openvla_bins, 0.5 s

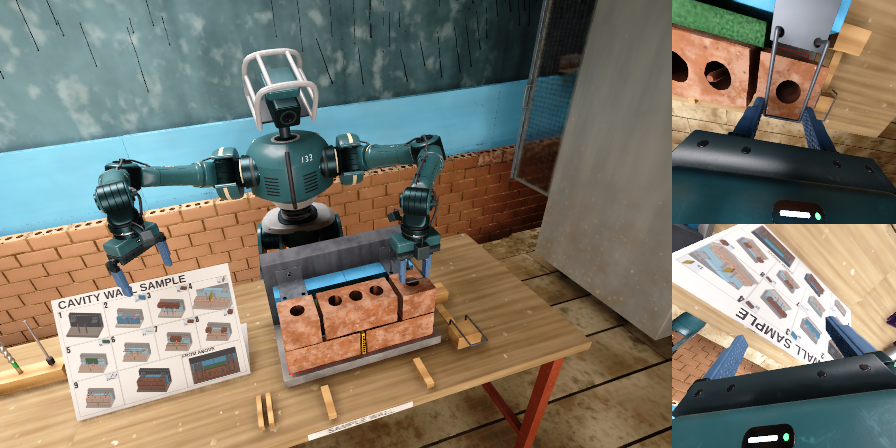R -451 124 864, 8 86 50, -39 49 -78, 110. L 197 128 909, 8 86 51, 96 -20 19, 53. Base. Camera 1555, -7 -86 -51

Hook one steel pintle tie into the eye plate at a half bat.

128 128 128 128 128 128 254 129 141 135 126 128 129 101 128 128 128
